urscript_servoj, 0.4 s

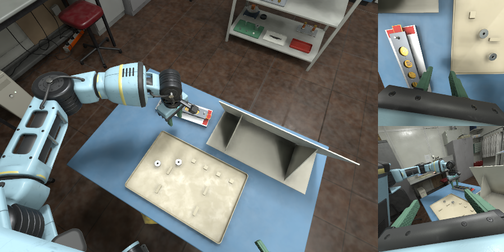R joints 67 42 -34 125 111 -46 142, 422 -40 289, 2 100 -7, 100 -2 -4, 110. L joints 115 64 -90 90 -93 84 -49, 534 429 98, 1 -1 -100, -97 -25 0, 41. Torso joints 346. Base. Camera 364 67 783, 26 39 -88, 84 -54 1
servoj([1.1706, 0.7269, -0.5901, 2.1852, 1.9421, -0.8037, 2.4850]) # right
rq_move(0) # right
servoj([2.0006, 1.1198, -1.5644, 1.5736, -1.6161, 1.4627, -0.8606]) # left
rq_move(161) # left
set_torso([0.346])
set_base([0.000, 0.000, 0.0000])

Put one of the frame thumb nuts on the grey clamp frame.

servoj([1.1682, 0.7270, -0.5903, 2.1841, 1.9424, -0.8037, 2.4825]) # right
servoj([2.0037, 1.1445, -1.5768, 1.7111, -1.6201, 1.4626, -0.2020]) # left
